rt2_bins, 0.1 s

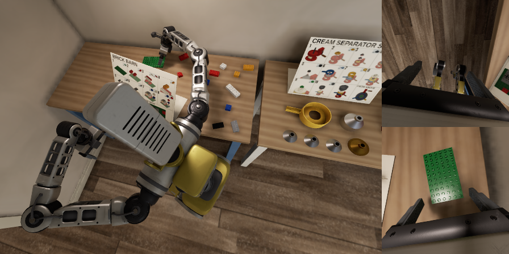R 545 -557 54, 43 19 -88, 40 -91 0, 110. L 385 121 169, 0 0 -100, 0 -100 0, 110. Base. Camera -161 66 907, 28 -29 -92, -85 -51 -10

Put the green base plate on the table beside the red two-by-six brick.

0 128 128 122 128 128 128 0 128 128 128 128 128 128 0 128 128 128
